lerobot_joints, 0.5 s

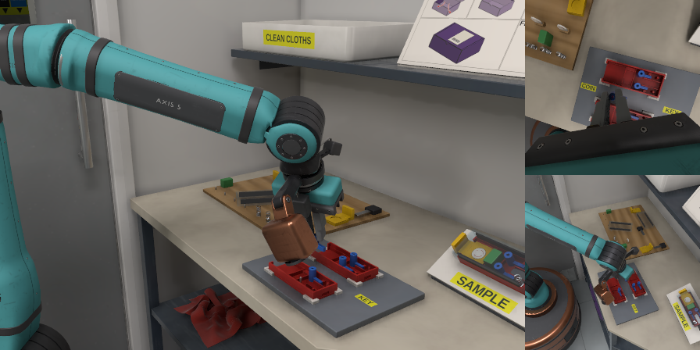R joints 40 -6 114 23 65 105, 533 -292 84, 34 18 -92, 45 -89 -1, 12. Camera -48 -973 482, 54 78 -31, 82 -57 -2
{"j1.pos": 40.0, "j2.pos": -6.4, "j3.pos": 114.1, "j4.pos": 23.0, "j5.pos": 65.1, "j6.pos": 105.0, "grip.pos": 10}

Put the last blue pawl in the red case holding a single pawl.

{"j1.pos": 47.7, "j2.pos": -7.8, "j3.pos": 115.7, "j4.pos": 21.4, "j5.pos": 68.5, "j6.pos": 96.6, "grip.pos": 7}
